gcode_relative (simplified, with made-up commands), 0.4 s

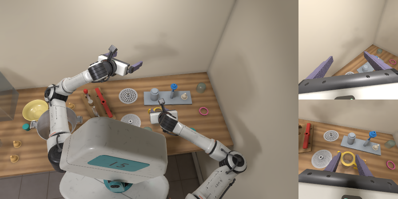R 506 39 133, 55 38 -74, 58 -82 0, 59. L 569 251 368, 85 1 -53, 2 -100 0, 128. Base. Camera -54 -142 1139, 50 21 -84, 44 -90 3

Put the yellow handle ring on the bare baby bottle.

T1 G91 G1 X-0.1 Y0.1 Z-3.7 A0.0 B0.0 C0.0 S55.5
